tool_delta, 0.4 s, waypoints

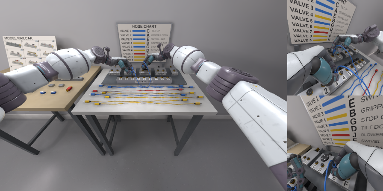R -2 338 790, -69 69 -21, -27 2 96, 0, tips 22 46 152, 24 73 154, 9 56 78. L -93 334 676, 68 68 -28, -37 -1 -93, 0, tips 21 -43 152, 24 -70 154, 9 -56 78. Base. Head 0 40. Camera 1272, 0 64 77, 100 0 0

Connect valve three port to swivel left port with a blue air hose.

R494500506t505519493i503481493m500500500 L494500505t505481493i503518493m500500500 B500500500
